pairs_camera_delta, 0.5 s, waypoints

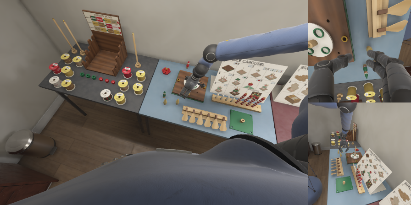R 225 -80 965, -16 43 89, -48 75 -45, 40, tips 0 -32 177, 15 30 179, -15 30 178. Base. Camera 931, 0 -48 -88

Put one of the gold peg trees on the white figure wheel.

position x=-35 y=+36 z=-3 rotation rx=-0.8 ry=+0.2 rz=-2.8 grip=+1 thumb thumb_x=+0 thumb_y=+0 thumb_z=+0 index index_x=+0 index_y=+0 index_z=+0 middle middle_x=+0 middle_y=+0 middle_z=+0 | base forward=+0 left=+0 turn_left=+0.0
